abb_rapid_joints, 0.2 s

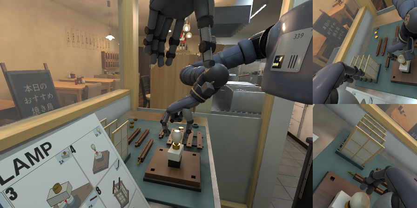R joints 64 14 -89 115 30 -109 107, 434 7 152, 0 0 -100, 96 -27 0, 46, tips 15 16 125, 24 78 126, 6 77 125, -10 41 63, -22 41 57. L joints 62 60 -32 116 98 -90 -9, 451 230 387, 0 0 -100, -50 87 0, 96, tips 15 12 123, 21 -106 124, 4 -106 125, -13 -107 122, -28 -104 102. Torso joints 766. Base. Camera 482 520 380, 4 -97 -24, -100 -5 2
T_ROB_R: MoveAbsJ [64.3,14.5,-89.0,115.5,29.9,-109.3,107.1], vmax, fine, tool0;
T_ROB_R: g_MoveTo 46.0;
T_ROB_R: Set_thumb [15.5,16.3,124.5];
T_ROB_R: Set_index [24.2,77.7,125.6];
T_ROB_R: Set_middle [6.0,77.0,125.3];
T_ROB_R: Set_ring [-10.3,40.9,63.1];
T_ROB_R: Set_little [-21.8,40.5,56.7];
T_ROB_L: MoveAbsJ [62.2,59.7,-31.7,115.7,97.9,-89.6,-8.6], vmax, fine, tool0;
T_ROB_L: g_MoveTo 96.0;
T_ROB_L: Set_thumb [15.1,12.0,123.1];
T_ROB_L: Set_index [21.1,-105.7,124.2];
T_ROB_L: Set_middle [4.0,-106.2,125.3];
T_ROB_L: Set_ring [-12.5,-106.9,121.5];
T_ROB_L: Set_little [-28.1,-104.4,102.2];
Set_torso [765.6];
Set_base [0.0,0.0,0.0];

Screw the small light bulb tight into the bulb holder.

T_ROB_R: MoveAbsJ [64.9,15.8,-89.6,116.6,29.7,-106.4,104.2], vmax, fine, tool0;
T_ROB_R: g_MoveTo 46.2;
T_ROB_R: Set_thumb [15.3,16.5,124.5];
T_ROB_R: Set_index [24.2,77.8,125.5];
T_ROB_R: Set_middle [6.0,77.2,125.2];
T_ROB_R: Set_ring [-10.3,40.9,65.1];
T_ROB_R: Set_little [-20.8,39.5,59.7];
T_ROB_L: MoveAbsJ [62.2,59.7,-31.8,115.7,97.9,-89.6,-8.5], vmax, fine, tool0;
